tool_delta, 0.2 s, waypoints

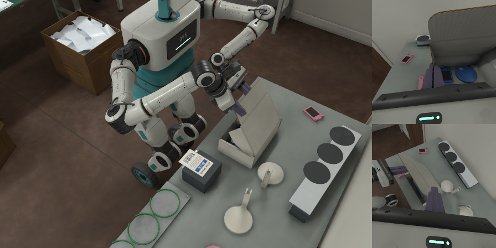R 191 855 747, 56 82 13, 23 0 -97, 0. L 309 1010 935, 73 48 -49, -54 -3 -84, 2. Base. Camera 1141, -1 78 63, 100 1 0

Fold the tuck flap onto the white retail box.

R530467522500500500501 L499500501500499500501
